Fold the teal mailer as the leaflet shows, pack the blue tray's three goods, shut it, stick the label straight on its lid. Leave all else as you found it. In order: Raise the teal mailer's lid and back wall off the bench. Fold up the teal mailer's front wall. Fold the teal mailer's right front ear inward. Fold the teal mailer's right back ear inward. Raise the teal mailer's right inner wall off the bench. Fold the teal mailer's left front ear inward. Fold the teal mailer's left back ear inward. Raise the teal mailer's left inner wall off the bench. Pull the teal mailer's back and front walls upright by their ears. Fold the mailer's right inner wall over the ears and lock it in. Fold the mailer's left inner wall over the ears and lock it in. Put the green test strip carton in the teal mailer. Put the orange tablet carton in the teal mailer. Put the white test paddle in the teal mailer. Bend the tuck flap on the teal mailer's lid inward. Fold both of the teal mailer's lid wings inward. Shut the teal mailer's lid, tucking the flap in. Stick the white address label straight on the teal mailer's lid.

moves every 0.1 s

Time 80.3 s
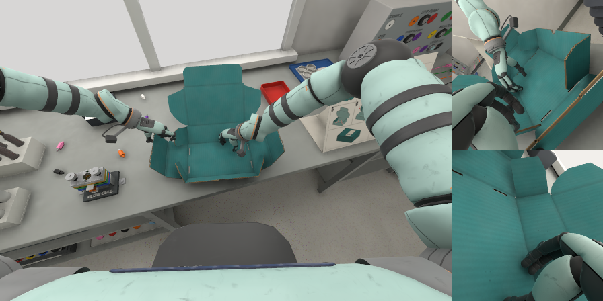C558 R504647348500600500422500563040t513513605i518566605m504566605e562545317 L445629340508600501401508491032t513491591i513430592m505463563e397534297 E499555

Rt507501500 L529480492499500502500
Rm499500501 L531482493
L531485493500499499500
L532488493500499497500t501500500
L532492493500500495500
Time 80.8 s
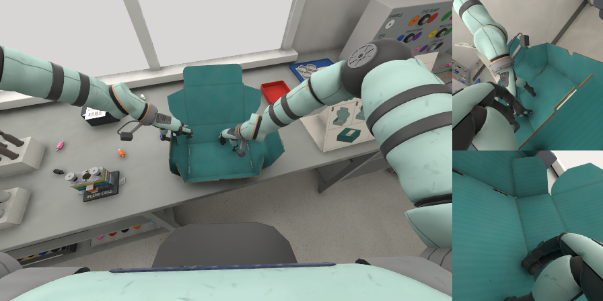C558 R504647348500600501422500563041t513513604i518566605m504566605e562545317 L462620336508600501401508490032t512491591i513430592m505463563e402526299 E499555

Ri500502501m499499501 L532494493500500493500
L531497496501500492500
L531500500501500492500
L530503502501500491500t501499500
Rt504501501i501502500 L527504503501500490500
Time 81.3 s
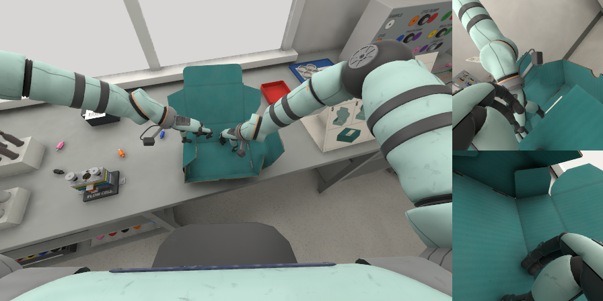C558 R503647348499600501422499563040t516513604i517566606m503566606e563545317 L481619335524597502403524490032t513491591i513430592m505463563e404533302 E499555

Rt503500501 L519504503501500492500
Rt502500501 L509501502
hold
Rt501500500 L501500500
Lt500500499
Rt499500500
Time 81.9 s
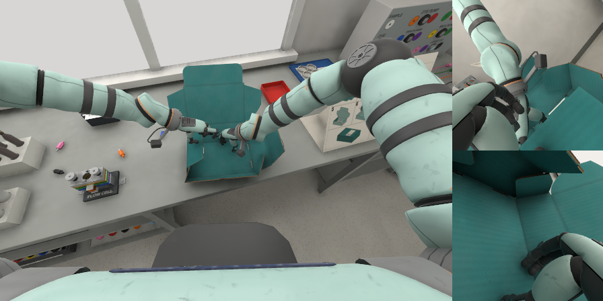C558 R504647348500600500422500563040t516513605i518566605m503566605e562544317 L484620335529596503405529490032t513491591i513430592m505463563e403539303 E499555

Ri501501500m500500501 L499499500t500500499
L491496499500500501500
Rt498500500m501500500 L481494498499500503500
L470495498499500506500
Rt497500500 L461497497499500509500t499501500
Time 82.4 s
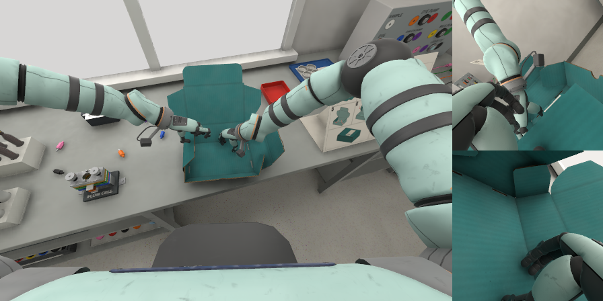C558 R504647348500600500422500563040t515513604i518567605m503566605e562545317 L476618334524597503404524490031t513490591i513430592m505463563e400534300 E499555

L456502496499500510500
Rt496500500 L455508496498500510500
Ri500499500 L456514496498500510500
Rt495500500m500499501 L458515496499500509500
L470502497499500506500
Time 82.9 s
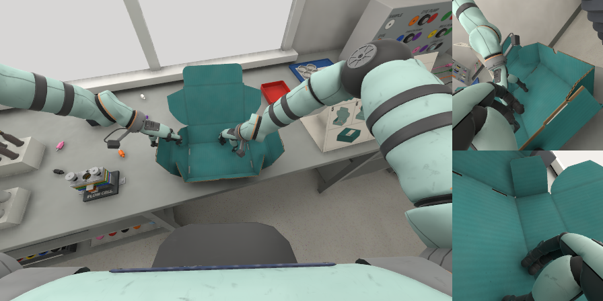C558 R504647348500600500423500563041t515513604i518567605m503566605e562545317 L451624332507600501401507490032t512491591i513430592m505463563e395527294 E499555

Rt495500500 L483484499
Rt494500500 L493467500e492481485
L499461500e490481482
Ri500499501 L501474500e495488489
Rt493501501 Le499497497
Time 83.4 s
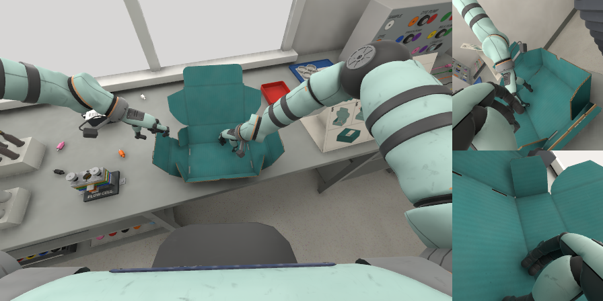C558 R504647348500600500423500564041t514513604i518566605m503565605e563545317 L446611331505600501401505490032t512491591i513430592m505463563e391519287 E499555

hold
Rm501501501
hold
Rt493500500i501499500
Rt493500499 Lt501500501i500499501
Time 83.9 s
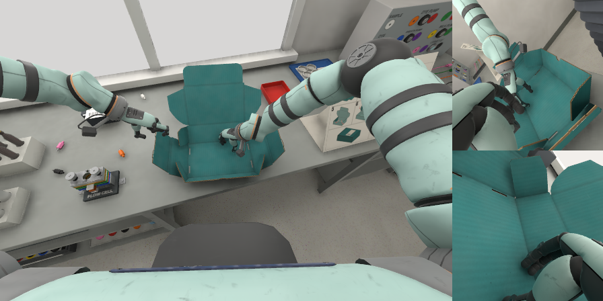C558 R504647348500600500423500564040t514513605i517566606m504565605e562544317 L446610331505600500401505490032t512491591i513430592m505463563e391519287 E499555

Rt492500499 Lt501503506i500495507m500500509
Lt503509511i502488512m499488529
Lt499516512i503485512m498469540
Lt500516507i504488506m499451533
Lt501510502i504496501m500461516
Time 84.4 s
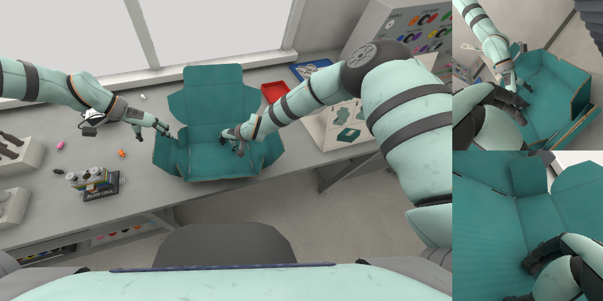C558 R503647348500600500423500564040t514513605i517566605m504565605e563545317 L446610331505600500401505490074t513507604i516412605m503429605e391519287 E499555

Lt500505499i502498500m500473503
Rt491501499i502499500m500502501 Lm500488499
Lm500493500
Ri502498500
hold
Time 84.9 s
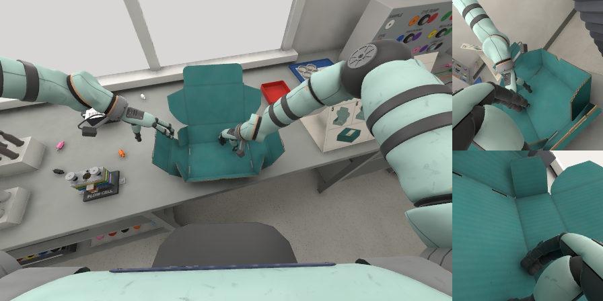C558 R503647348500600501423499564040t509513604i518566605m504565605e563545317 L446610331505600500401505490081t513510603i517411604m504410605e391519287 E499555

hold
Rt497500500
Rt499500500
Rt501500501i500498500m500503501
Rt502500501
Rt503500501
Rt504499501i499498500
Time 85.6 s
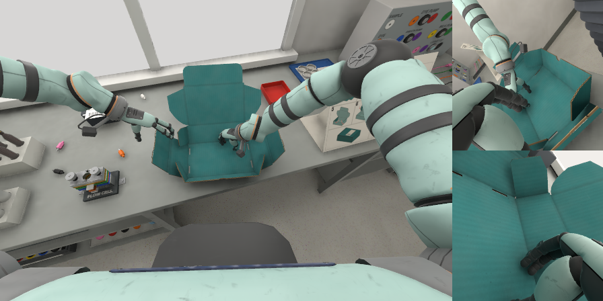C558 R503647348500600501422500563039t507514604i519566605m504565605e563545317 L446610331505600500401505490081t513510603i517411604m504410605e391519287 E499555

Rt505499501
Rt506499501m499503501
Rt507499501
Rt508499501
Rt509499501
Rt510499501i499498500m499504501
Rt511499501
Rt511499501
Rt512499501
Rt512499501
Rt513499501i499499501m500501502
hold
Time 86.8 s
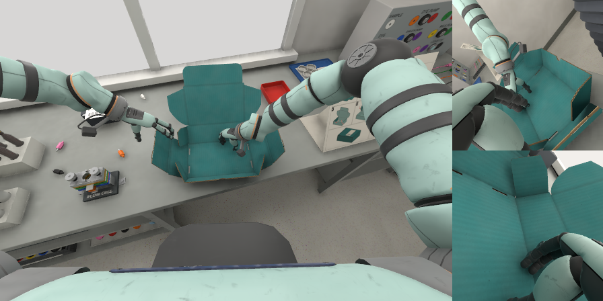C558 R504647348500600501422500562040t512513605i518565605m503567605e562544317 L446610331505600500401505490081t513510603i517411604m504410605e391519287 E499555

Rt513498500m500500501
Ri499500500m500500501
hold
Rt505500500
Rt503500501m501499501
Rt501501501i499501500
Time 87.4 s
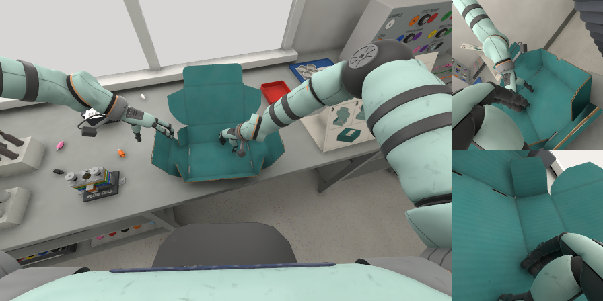C558 R504647348500600501422499563041t519512604i517565606m503567606e563545317 L446610331505600500401505490081t513510603i517411604m504410605e391519287 E499555

Rt500501501
Rt499501500
Rt497501500i500501500m501498501
Rt496501500
Rt495501500i501501500m502497500
Rt494502500
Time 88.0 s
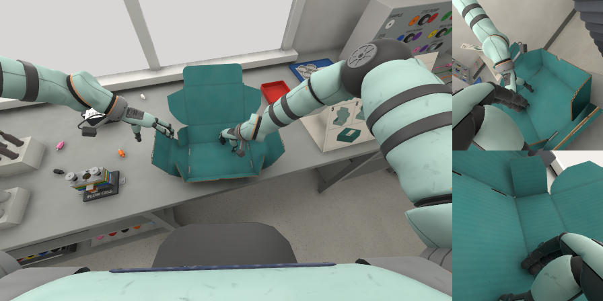C558 R504647348500600501423500563041t518512605i517565605m503567605e562545317 L446610331505600500401505490081t513510603i517411604m504410605e391519287 E499555

Rt493502500i501502500
Rt493502500
Rt492502500i501501500
hold
Rt491502500i501500500
Rm500499501
Rt490502499i501500500
Ri501499500m499499501
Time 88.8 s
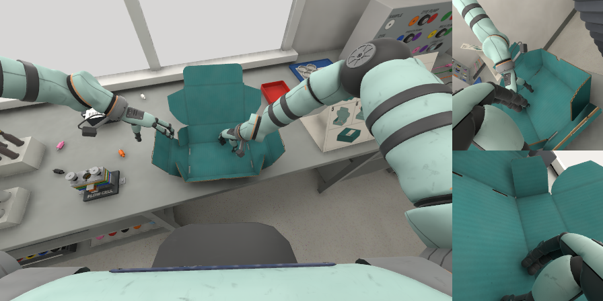C558 R504647348500600500423500564041t516512605i518567605m504565605e562544317 L446610331505600500401505490081t513510603i517411604m504410605e391519287 E499555

Rt490503499
Rt492502499
Rt494502500i501499501m499500501
hold
Rt498501501
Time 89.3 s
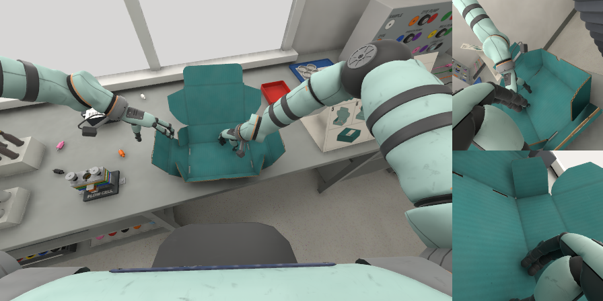C558 R503647348500600501423499563039t508514604i518566605m504564605e563545317 L446610331505600500401505490081t513510603i517411604m504410605e391519287 E499555

Rm500501502
Rt500500501m500501501 L501499501
Rt501499500i500499500m500502501
Rt501499500
Rt502499500
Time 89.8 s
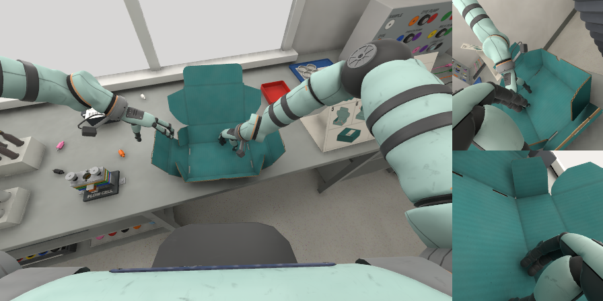C558 R503647348500600501422499563038t509514604i519566605m504564605e563545317 L446610331505600500401505490081t513511603i517411604m504410605e391519287 E499555

Rt503499500i499499500
Rt504498501m499503501
Rm499504501
Rt505498501
Rt506498501
Rt507497501m500505501
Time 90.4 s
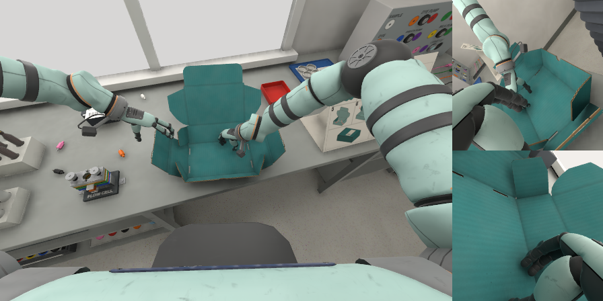C558 R503647348500600501422499563038t509514604i518566605m503564605e563545317 L446610331505600500401505490081t513511603i517411604m504410605e391519287 E499555

hold
Rt508497501i499498500
Rt509497501
Ri498498500m500505501
Rt509496502i498498501
Rt510496502
Rt510496501
Rm499502501
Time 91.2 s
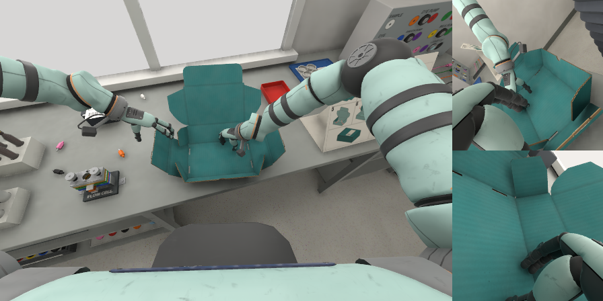C558 R504647348500600500422500563040t511514605i517565606m504568606e562544317 L446610331505600500401505490081t513511603i517411604m504410605e391519287 E499555

Rt510495500 L502499501501501500500t500492501i500507501m500504500
R503510496m499501501 L504499503504505499500t500486501i500512501m500509500
R503508497i500499500 L506499506506508497500t500484501i500515501m500512500
Rm500500501 L507498508505506497500t499487500i500512500m500512500
Rt502499500m500499500 L508498509504504499500t499487500i500512500m500512500
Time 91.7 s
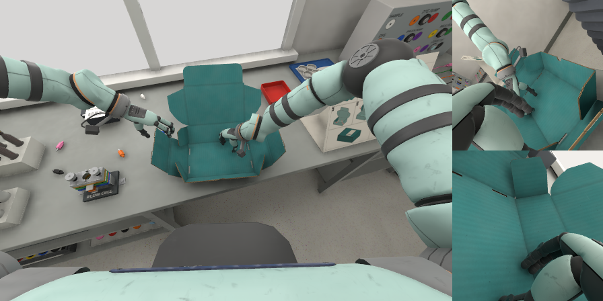C558 R504647348500600501422499563043t518511605i517565606m503568606e563545317 L449610334509599507400509499056t513494604i517427605m504423605e391521287 E499555

Rt501499500i501500499m500499500 L509499509503504499500t500487500i500512500m500512500
Rt501500500m500498500 L510498509503503499500t500492500i500511500m500512500
Rt497504500i501497500 L509498509503503499500t500495500i500505500m500511500
Rt497511498i500493499m500495499 L509499509503503499500t500497500i500503500m500505500
Rt497519497i500488498m501492499 L509499509502503499500t501500500m500500499
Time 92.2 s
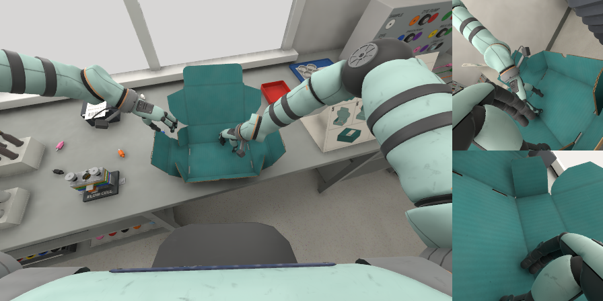C558 R504647347500600500422500563040t516513604i517564605m503567605e563544317 L453610339511599512401511506033t513483604i517438605m504438605e393524291 E499555

Rt498522495i500487497m501491498 L509498509502503499500t501490498i500509498m500502499
Rt499516497i500490498m500495499 L508499510503502499500t500499500i500501500m500502500
Rt499507499i500500501m500499500 L508500510503502499500t500492499i500505499m500504500
Rt498498501i500506501m500501501 L507502510502503499500t499503501i500496501m500501501
Rt498494502i500508502m500503502 L505504508502503499500
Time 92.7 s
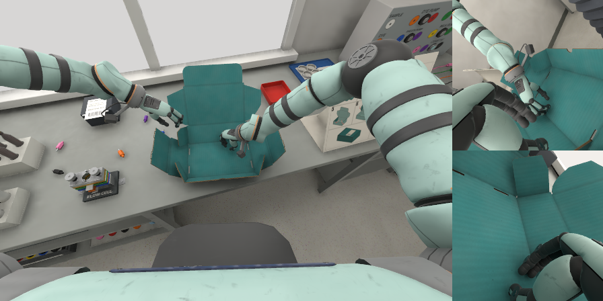C558 R504647347500600500422500563017t515527602i517553603m504560603e563545317 L457610345514598515401512512025t513478604i517442605m504440605e396526295 E499555

Rt498492502i500509502 L501507504
Rt498491502i500509502m500504502 L497512502
Rt498490502i500509502 L498524503
Rt498490502m500505502 L500533506t500501500
Ri500508502 L502534506
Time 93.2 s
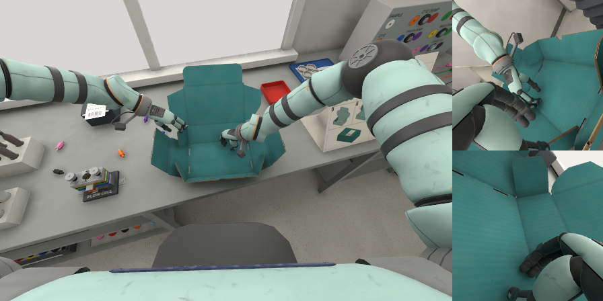C558 R504647347500600500422500563023t514523603i517557604m504561604e563545317 L456621347514598516402512513029t512481605i517440605m504439606e397535298 E499555

Rt499492501 L504530505
Rt499492501 L505525504
L505521503
L505517503
R502507498i500505501 L505512502
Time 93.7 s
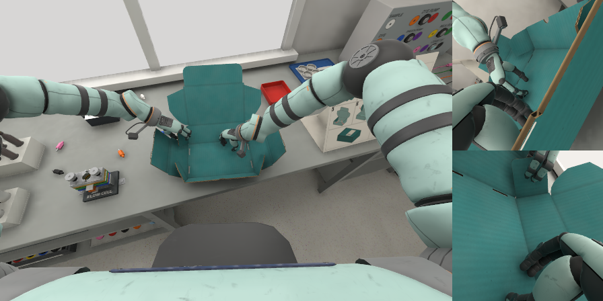C558 R504647347499600500422499563032t513517603i517561605m504562605e563545317 L459635349514598516402512513030t512482605i517440605m504439606e401547302 E499555

Rt500497501 L503506501
L501501500
hold
hold
Rt500504500i500495500m500497500 L500500501500500499500t500496500i500504500m500504500
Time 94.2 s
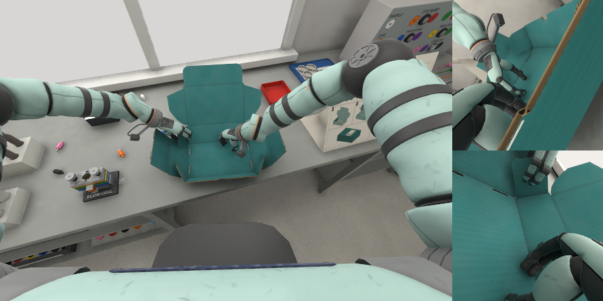C558 R504647347500600500422499563034t513516604i517563605m504563605e563545317 L459636349515598516402513513030t512482605i517440605m504439606e402548302 E499555

Rt501515497i500488498m500493499 L499500501500501499500t500495500i500505500m500506500
Rt502528492i500480495m500489497 Lt500495500i500506500
Rt503535486i500475492m500488496 Lt500495500i500506500m500506500
Rt499491502i500501501m500504501 Lt500496500i500506500m500506500
Ri500513504 Lt500496500i500506500m500506500
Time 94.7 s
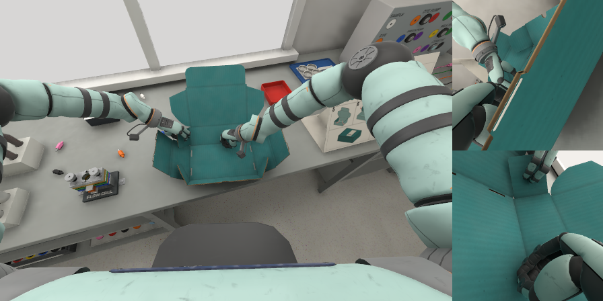C558 R504648347499600500422499563000t514540597i518547601m504552602e564545316 L459637349516598516402513514016t513475605i517447606m504447606e402549301 E499555

Rt499478507i500518505m499512504 Lt500495500i500506500m500506499
Rt499485504i500518504m499511504 Lt500495500i500506500m500506499
Rt499486503i500518503m499509503 Lt500495500i500506500m500506500
Rt499487503i500517503 Lt500495500i500506500m500505500
R500500501500500500500t499487502i500516502 Lt500495500m499500500
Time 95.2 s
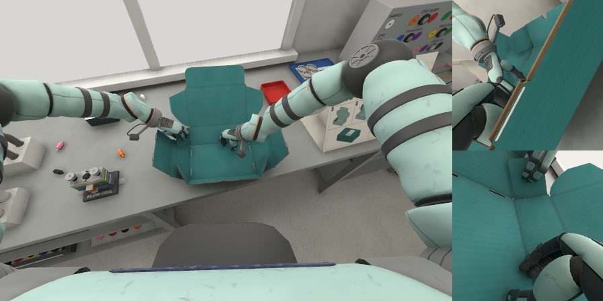C558 R504647347499600500422499563029t513520604i517560606m503563605e563545317 L458636350515598516402513514003t513470605i517455606m504454606e401549302 E499555

Rt500488501m500505502 Lt500496498i500503498m500502498
Rt500493500m500501501 Lt501496498i500503498
Ri500502500m500501501 Li500503498
Rt500498500i500494499 Li500502499
Rt500501500i500490499m500501500 Lt502484494i499509495m500506497
